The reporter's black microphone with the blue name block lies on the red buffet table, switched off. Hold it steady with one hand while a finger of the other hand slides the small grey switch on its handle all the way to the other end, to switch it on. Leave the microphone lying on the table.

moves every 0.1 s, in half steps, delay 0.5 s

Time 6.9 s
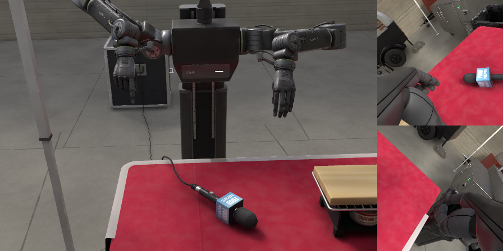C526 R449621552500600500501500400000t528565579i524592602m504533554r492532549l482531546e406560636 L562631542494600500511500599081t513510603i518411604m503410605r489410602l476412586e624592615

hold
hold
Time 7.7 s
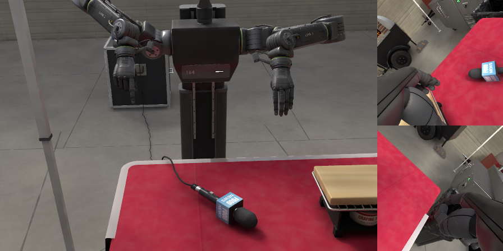C526 R449621552500600500501500400000t528565579i524592602m504534554r492532549l482531546e406560636 L562630542502600499512501599081t513510603i518411604m503410605r489410602l476412586e622589615

hold
R494498502500502500500
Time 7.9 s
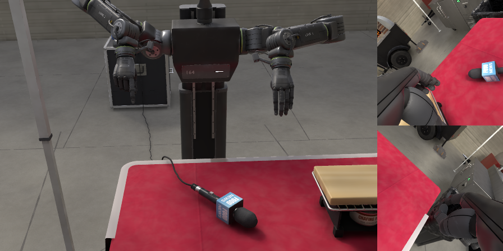C526 R449621552500600500501500400000t528565579i524592602m504534554r492532549l482531546e406560636 L562630542502600499512501599081t513510603i518411604m503410605r489410602l476412586e622589615

R480494504497506499500
R462488506497512497500
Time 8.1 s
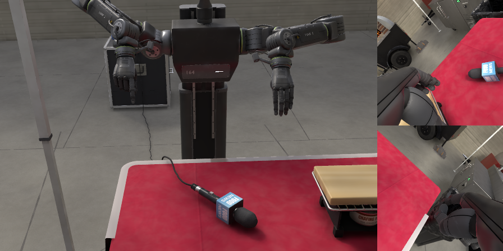C526 R449621552500600500501500400000t528565579i524592602m504534554r492532549l482531546e406560636 L562630542502600499512501599081t513510603i518411604m503410605r489410602l476412586e622589615

R440484511495518493500e477510535
R420484514494524490500e471514548
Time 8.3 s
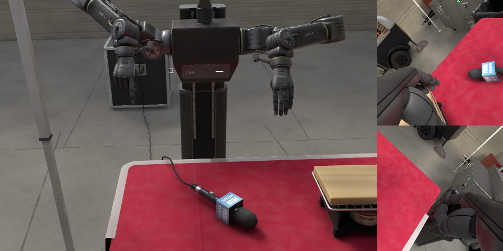C526 R449621552500600500501500400000t528565579i524592602m504534554r492532549l482531546e406560636 L562630542502600499512501599081t513510603i518411604m503410605r489410602l476412586e622589615

R402486519492528486500e463522560
R392490525493532483500e457536564
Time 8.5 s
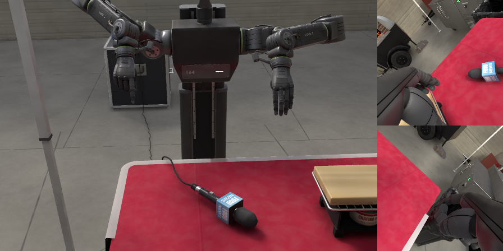C526 R448621552500600500501500400000t528565579i524592602m504534554r492532549l482531546e406561637 L562630542502600499512501599081t513510603i518411604m503410605r489410602l476412586e622589615

R388498533494536479500e452548570
R392512536495536472500e450564569
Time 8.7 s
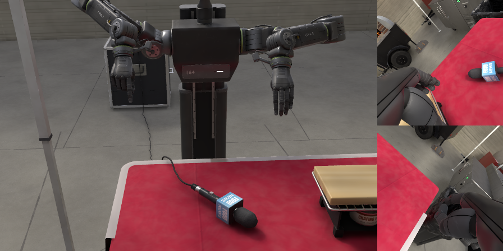C526 R445620552501600499497499400000t528565579i524592602m504534554r492532549l482531546e404562640 L562630542502600499512501599081t513510603i518411604m503410605r489410602l476412586e622589615

R401528539498534467500e450578565
R421544535500530461500e451594556
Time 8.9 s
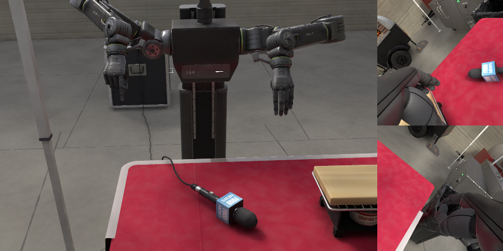C526 R438619553505600497490497401000t528565579i524592602m504534554r492532549l482531546e400563645 L562630542502600499512501599081t513510603i518411604m503410605r489410602l476412586e622589615

R445560530502524461500e455606539
R473574519503516464500e460618518
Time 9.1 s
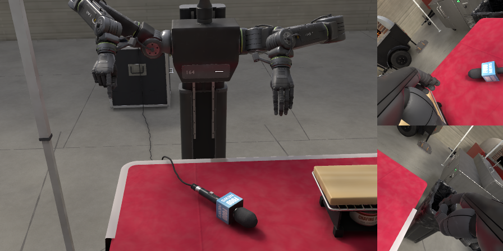C526 R429618555510599494480496402000t528565579i524592602m504533554r492532549l482531546e396567651 L562630542502600499512501599081t513510603i518411604m503410605r489410602l476412586e622589615

R505584507505504470500e467622493
R539586491508494476500e475624465
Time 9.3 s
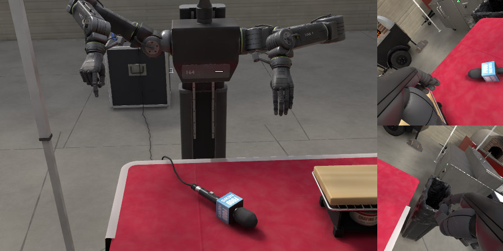C526 R420619558518598491470497405000t528565579i524592602m504533554r492532549l482531546e392574657 L562630542502600499512501599081t513510603i518411604m503410605r489410602l476412586e622589615

R575578477509484479500e484614442
R605566465508476486500e498604417
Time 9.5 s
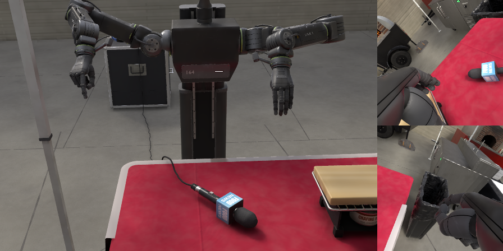C526 R413623561528595488461500408000t528565579i524592602m504533554r492532549l482531546e388582661 L562630542502600499512501599081t513510603i518411604m503410605r489410602l476412586e622589615

R625552462507470495500e508580400 Le497498499
R635536462505464502500e517556390
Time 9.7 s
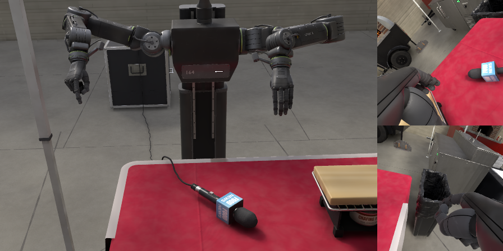C526 R411629562538592487458505410000t528565579i524592602m504533554r492532549l482531546e385592663 L562630542502600499512501599081t513510603i518411604m503410605r489410602l476412586e622589615

R642518463503460512500e527526382
R639504467500460522500e536502378
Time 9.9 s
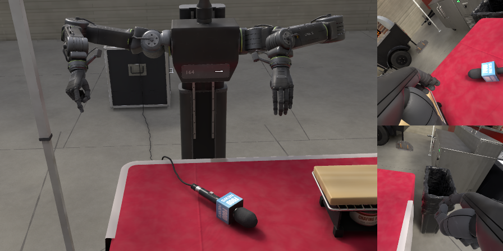C526 R414636561545589490460510409000t528565579i524592602m504533554r492532549l482531546e383602659 L562630542502600499512501599081t513510603i518411604m503410605r489410602l476412586e622589615

R625494473496462529500e540480388
R608488479495466532500e544462399 Le500498500
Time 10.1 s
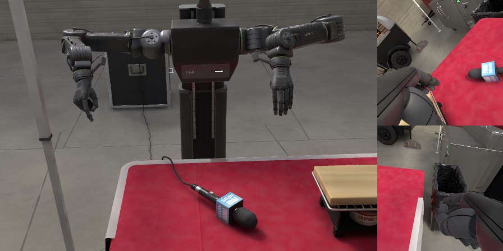C526 R423642558549587496467514407000t528565579i524592602m504534554r492532549l482531546e383610651 L562630542502600499512501599081t513510603i518411604m503410605r489410602l476412586e622589615

R588484485493470537500e546448413 L501498504
R570480487491474538500e544442427
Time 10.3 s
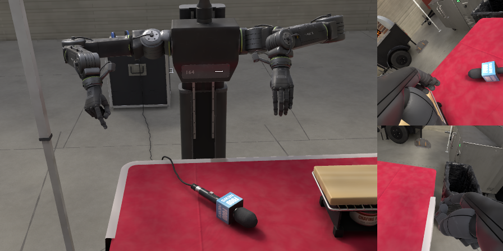C526 R434645555549587502477515404000t528565579i524592602m504534554r492532549l482531546e385613642 L562630542502600499512501599081t513510603i518411604m503410605r489410602l476412586e622589615

R552478490491478538500e543438440
R538478492490484534500e538438455
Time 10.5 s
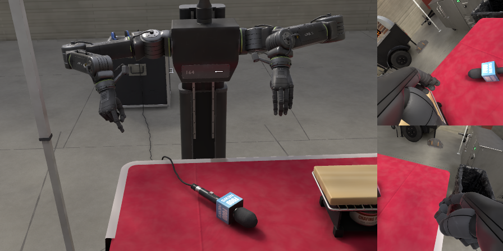C526 R446646552542590508488514402000t528565579i524592602m504533554r492532549l482531546e388613632 L562630542502600499512501599081t513510603i518411604m503410605r489410602l476412586e622588615

R525480492491488532500e534444465
R515482494492492524500e530454473
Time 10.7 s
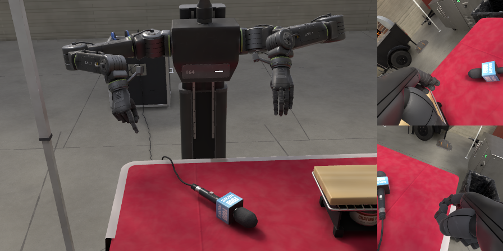C526 R455645550532594510496512401000t528565579i524592602m504533554r492532549l482531546e392609624 L562630542502600499512501599081t513510603i518411604m503410605r489410602l476412586e622588615

R509484496495494519500e521464483
hold
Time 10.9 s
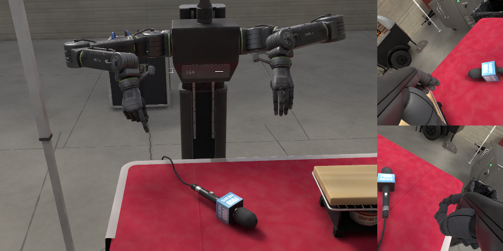C526 R460644549521597510503510401000t528565579i524592602m504533554r492532549l482531546e395604619 L562630542502600499512501599081t513510603i518411604m503410605r489410602l476412586e622588615

R502494499498498505500
hold
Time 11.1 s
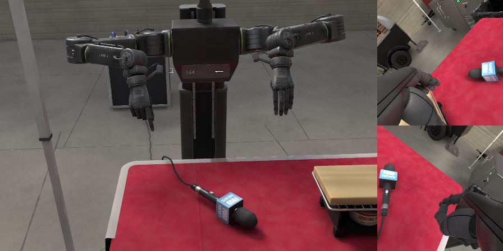C526 R463642548510599508506508400000t528565579i524592602m504533554r492532549l482531546e398598616 L562630542502600499512501599081t513510603i518411604m503410605r489410602l476412586e622588615

hold
hold
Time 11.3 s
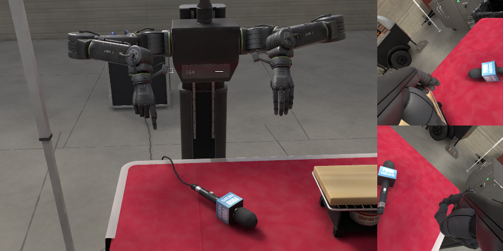C526 R464641547503600507508506401000t528565579i524592602m504533554r492532549l482531546e400595614 L562630542502600499512501599081t513510603i518411604m503410605r489410602l476412586e622588615

hold
hold
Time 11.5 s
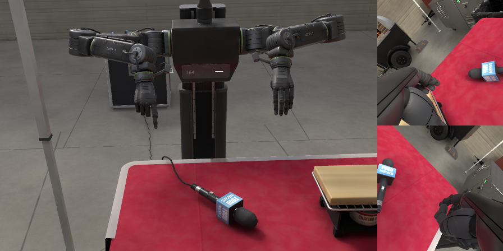C526 R464640547500600506509506401000t528565579i524592602m504533554r492532549l482531546e401594614 L562630542502600499512501599081t513510603i518411604m503410605r489410602l476412586e622588615

R500498504
hold
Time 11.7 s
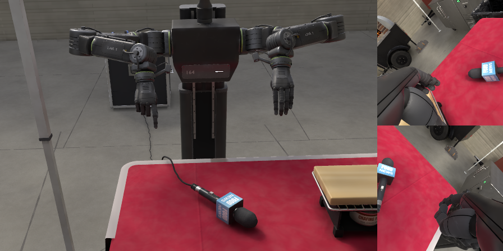C526 R464640546499600505509506401000t528565579i524592602m504534554r492532549l482531546e401594613 L562630542502600499512501599081t513510603i518411604m503410605r489410602l476412586e622588615

hold
hold
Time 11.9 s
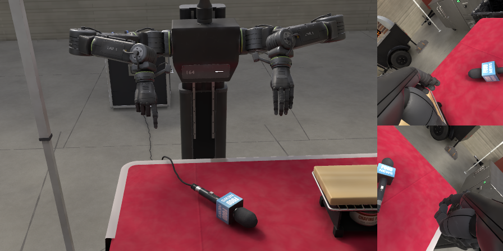C526 R464640546499600505509505401000t528565579i524592602m504533554r492532549l482531546e401594613 L562630542502600499512501599081t513510603i518411604m503410605r489410602l476412586e622588615

R516512498501498502500 L482516488499508498500
R532528494503496501500 L463534472499516496500
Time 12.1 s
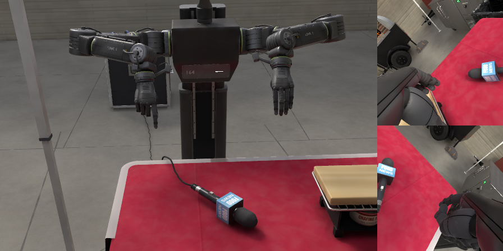C526 R464640546499600505509505401000t528565579i524592602m504534554r492532549l482531546e401594613 L562630542502600499512501599081t513510603i518411604m503410605r489410602l476412586e622588615

R551546488504494500500 L443554454498524494500
R561560487504492500500 L430568442498530494500
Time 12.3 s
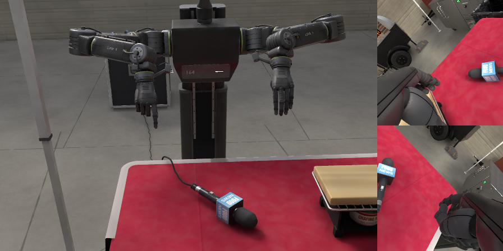C526 R464640547499600505509505401000t528565579i524592602m504534554r492532549l482531546e401594614 L562630542502600499512501599081t513510603i518411604m503410605r489410602l476412586e622588615

R568566486504492500500 L421574436497534493500
R570568487504492500500 L417578436495536493500
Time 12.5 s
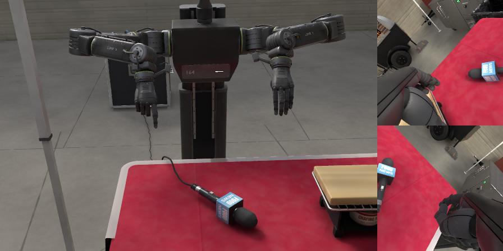C526 R464640547499600505509505401000t528565579i524592602m504533554r492532549l482531546e401594613 L562630542502600499512501599081t513510603i518411604m503410605r489410602l476412586e622588615

R571568489504490500500e556518450 L417578436495536493500
R569570490504490500500 L417580436495536493500
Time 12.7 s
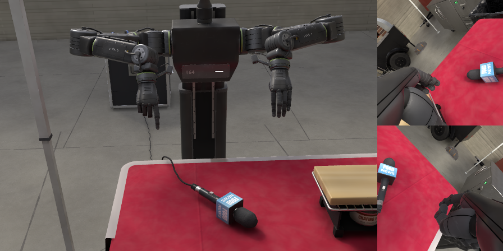C526 R467643546499600506510506401000t528565579i524592602m504533554r492532549l482531546e404595610 L559633539504600498517501599081t513510603i518411604m503410605r489410602l476412586e619590610

R568570488504490500500 L419582437493536494500
R567574489504492500500 L422584438494536496500
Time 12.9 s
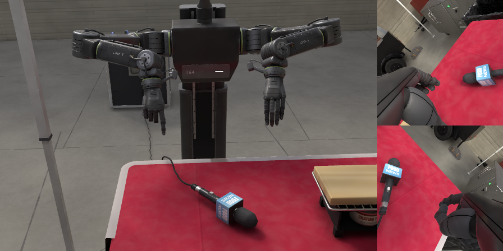C526 R472648544498600508513508401000t528565579i524592602m504533554r492532549l482531546e408596605 L553639534505600498526501597081t513510603i518411604m503410605r489410602l476412586e613592605

R563574486504492500500 L425590439494536496500
R561576485504492500500 L431592443495536493500e403568461
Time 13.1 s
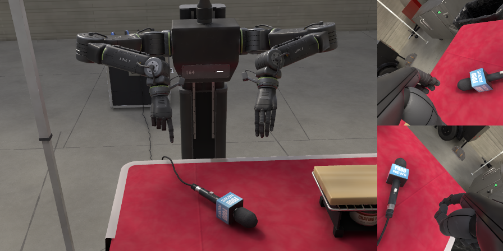C526 R478654543498600510515510402000t528565579i524592602m504533554r492532549l482531546e412598601 L546645528507600496536501593081t513510603i518411604m503410605r489410602l476412586e607595599

R551574482504492500500 L440594451493534494500e407568470
R542568481504492500500 L452592461493532494500
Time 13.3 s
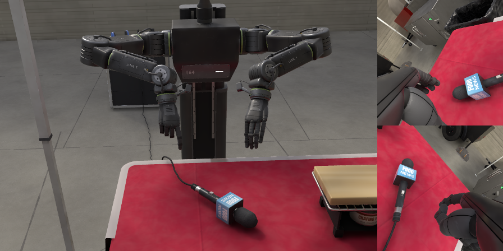C526 R484660542497599511518512402000t528565579i524592602m504533554r492532549l482531546e417600597 L539652523509599495545500589081t513510603i518411604m503410605r489410602l476412586e600599594

R529556482503492501500 L470580473494526496500
R520544486502494499500 L483564485497518497500
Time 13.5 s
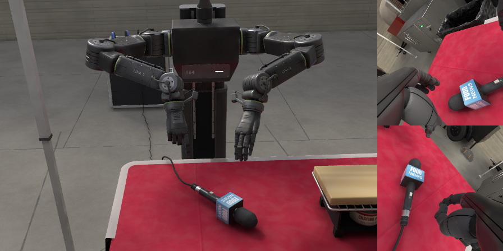C526 R489666541496599513520513403000t528565579i524592602m504533554r492532549l482531546e423603593 L532659517510599493554500584081t513510603i518411604m503410605r489410602l476412586e593604590

R509528490 L495540493497510499500
L498518501497506499500
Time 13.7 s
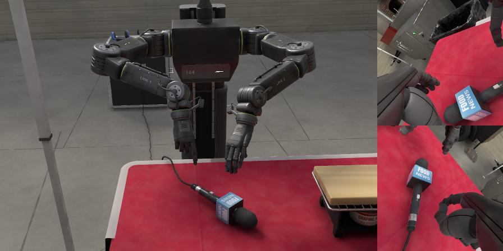C526 R494673539496599515522515404000t528565579i524592602m504533554r492532549l482531546e428607591 L526667512511599492563500578081t513510603i518411604m503410605r489410602l476412586e585610587

hold
hold
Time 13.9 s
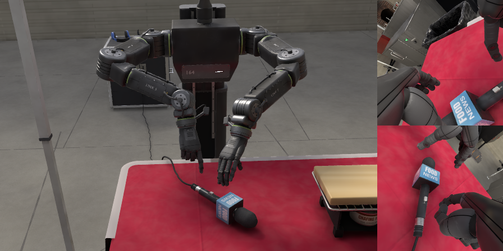C526 R498679537495599516525517405000t528565579i524592602m504533554r492532549l482531546e432610589 L522675509512599489570500572081t513510603i518411604m503410605r489410602l476412586e579615586

hold
R503502503 L503514503
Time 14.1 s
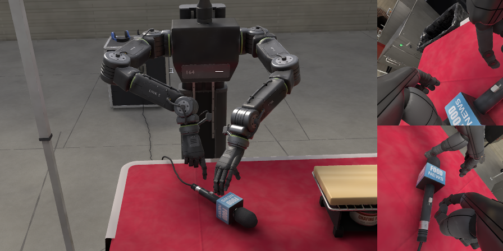C526 R499682536495598517526518405000t528565579i524592602m504533554r492532549l482531546e433612588 L521680507512599488573499568081t513510603i518411604m503410605r489410602l476412586e576619586

R506508504 L506532504
R506514504500502500500 L508552503
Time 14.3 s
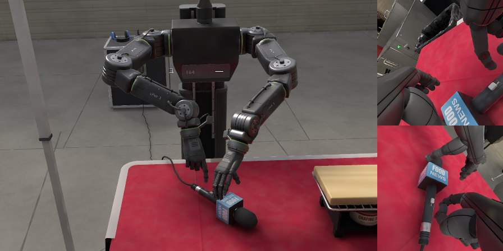C526 R500683536495598517527518405000t528565579i524592602m504533554r492532549l482531546e434612588 L521682507512598487574500567081t513510603i518411604m503410605r489410602l476412586e576619586

R506518504 L508562503
R503518503 L507556502
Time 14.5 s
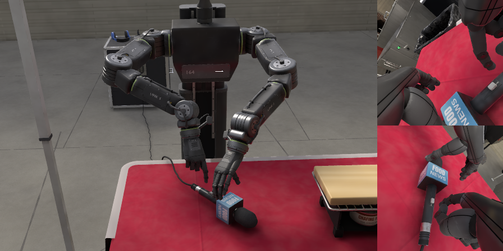C526 R500683536495598517527517405000t528565579i524592602m504533554r492532549l482531546e433612588 L521682507512598487575500567081t513510603i518411604m503410605r489410602l476412586e576619586

R501514504 L505542502
R501508502 L503524503
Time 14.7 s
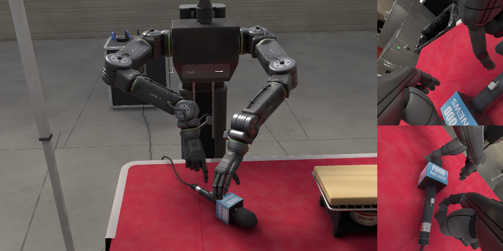C526 R500684536495598517527517405000t528565579i524592602m504533554r492532549l482531546e434613588 L521683507512598487575500567081t513510603i518411604m503410605r489410602l476412586e576621586

hold
hold
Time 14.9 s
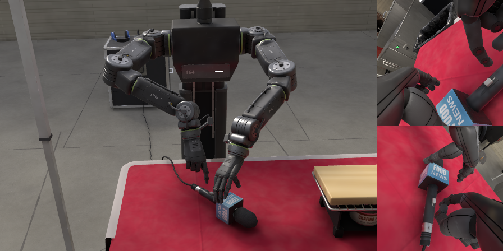C526 R500685536495598517526517405000t528565579i524592602m504533554r492532549l482531546e434614588 L522687507512598487575500567081t513510603i518411604m503410605r489410602l476412586e575624587

hold
R499502503 Lt500498501i500502501m500503500r500503500l500502501
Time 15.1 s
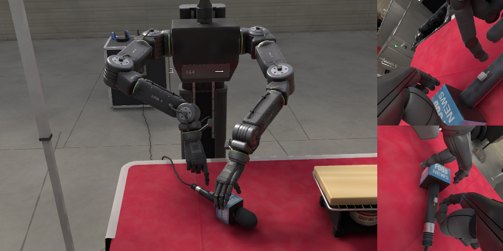C526 R501687536495598517526518405000t528565579i524592602m504533554r492532549l482531546e435614588 L522693507512598487575500566081t513510603i518411604m503410605r489410602l476412586e573627587

R498506501 Lt500492501i500508501m500508500r500508500l500506503
R498510501 Lt500489501i500512501m500512500r500512500l500508504
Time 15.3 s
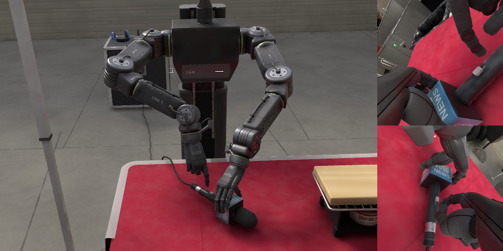C526 R501687536495598517526518405000t528565579i524592602m504533554r492532549l482531546e435615588 L523695507512598487575500567081t513510603i518411604m503410605r489410602l476412586e573628587

R500512500e511502496 Lt500488500i500512500m500512500r500512500
R503512501e511504496 Lt500497500i500501500m500501500r500505500l500504502
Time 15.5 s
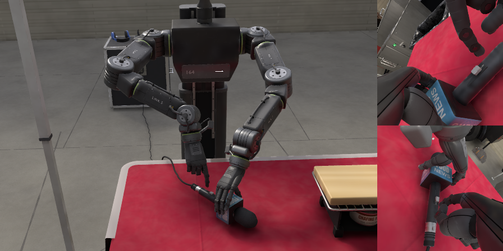C526 R501687536495598517526518405000t528565579i524592602m504533554r492532549l482531546e435615588 L523695507512598487575500567081t513510603i518411604m503410605r489410602l476412586e573628587

R503510501 Lt500491501i500503501m500501500r500503500l501504502e492500497
R503508501 Lt500481501i500507501m500502500r500502500
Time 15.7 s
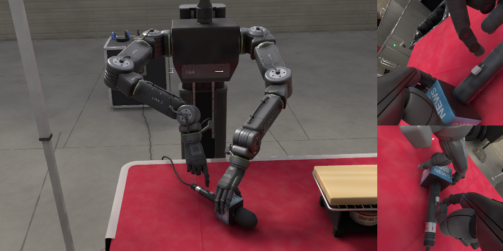C526 R501688536495598517526518405000t528565579i524592602m504533554r492532549l482531546e435615588 L523695507512598487575500567081t513509604i518412605m503412605r490412602l476413586e573628587

R504508499 Lt501475499i500512501m500505500r500503500
R504506499 Lr500504500
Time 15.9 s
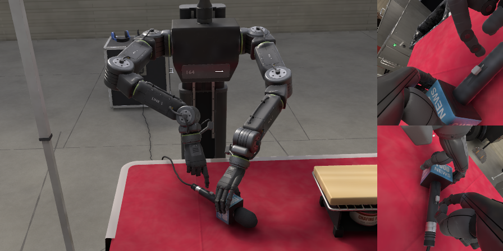C526 R500689536495598517526518405000t528565579i524592602m504533554r492532549l482531546e435615588 L523695507512598487575500567069t513502605i518421606m503420605r490420602l476418589e573628587

R505502496 Lt501476498i499513500m500506500
R507500495
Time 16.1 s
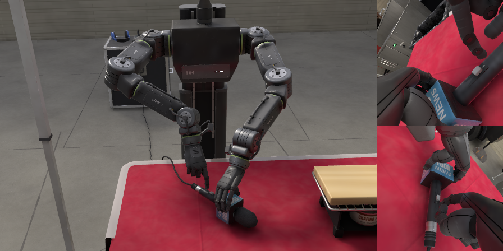C526 R501690535495598517526518405000t528565579i524592602m504533554r492532549l482531546e436615587 L523695507512598487575500567066t513500604i518422605m503421605r490423602l476421590e573628587

R508498493
R510498492 Li500512500r500505500
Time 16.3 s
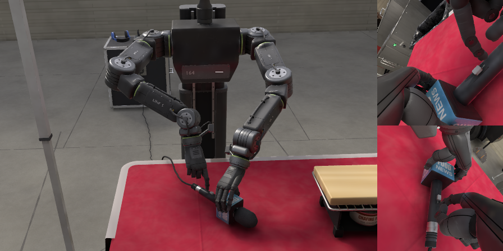C526 R501691535495598517526518405000t528565579i524592602m504533554r492532549l482531546e436616587 L523695507512598487575500567062t513497605i518423606m503422605r490422602l477422591e573627587

R510498492498500501500
R510500492
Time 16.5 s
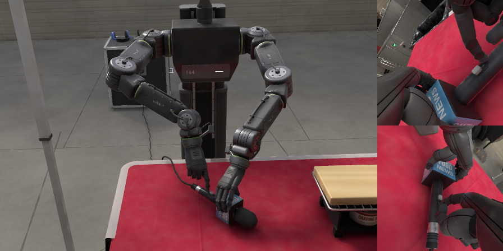C526 R501691535495598517526518405000t528565579i524592602m504533554r492532549l482531546e437616587 L523695507512598487575500567061t513496605i518423606m503422605r490422602l477422591e573627587

R510500492
R510500492i500502499
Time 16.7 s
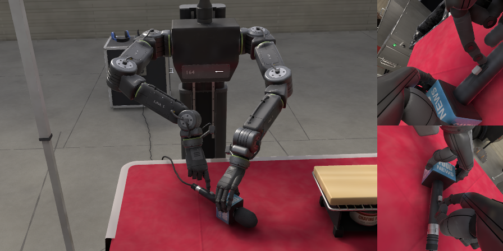C526 R502691534495598517526518405000t528565579i524592602m504533554r492532549l482531546e438616587 L523695507512598487575500566061t513497605i517423606m503423605r489423602l477422591e573627587

R510498492
Ri501503499
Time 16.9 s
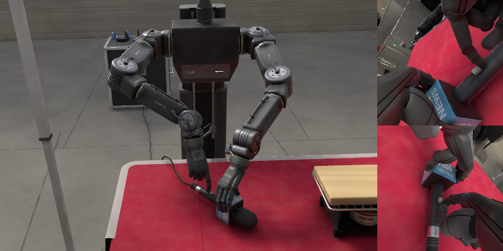C526 R502691533495598517526518405000t528565579i524591602m504533554r492532549l482531546e439616587 L523695507512598487575500566061t513497605i517423606m503423605r489423602l477422591e573627587

Ri501503499 L499498503
R500496504i502505499
